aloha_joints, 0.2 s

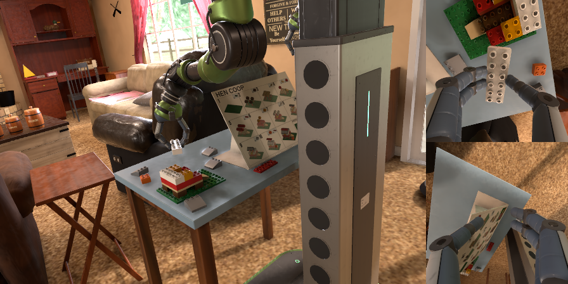R joints 56 -10 131 43 -111 114, 301 -419 341, 0 0 -100, -86 -50 0, 42, tips 0 -30 145, 12 30 146, -12 29 147. L joints -12 -18 101 -38 -74 -98, 361 224 125, -1 -3 -100, 47 88 -3, 25, tips 0 21 144, 12 -21 146, -12 -21 146. Torso joints 796. Base. Camera -513 735 462, 75 -58 -33, -64 -76 -13
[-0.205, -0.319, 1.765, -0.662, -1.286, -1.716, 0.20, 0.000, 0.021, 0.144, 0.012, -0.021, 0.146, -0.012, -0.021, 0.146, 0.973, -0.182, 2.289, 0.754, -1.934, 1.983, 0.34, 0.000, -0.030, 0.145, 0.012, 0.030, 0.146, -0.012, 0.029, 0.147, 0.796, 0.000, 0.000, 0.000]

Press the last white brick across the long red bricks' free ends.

[-0.216, -0.396, 1.815, -0.663, -1.399, -1.536, 0.08, 0.000, -0.007, 0.131, 0.012, 0.005, 0.135, -0.012, 0.006, 0.135, 0.973, -0.182, 2.289, 0.755, -1.934, 1.983, 0.34, 0.000, -0.030, 0.145, 0.012, 0.029, 0.147, -0.012, 0.029, 0.147, 0.796, 0.000, 0.000, 0.000]
